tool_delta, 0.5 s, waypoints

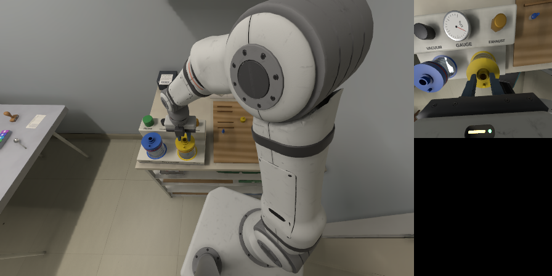R -96 558 357, 0 100 -1, 100 0 -5, 30. Base. Head 20 57. Camera 717, 0 84 54, 100 0 0

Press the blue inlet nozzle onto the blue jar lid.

R516522477 B500500500
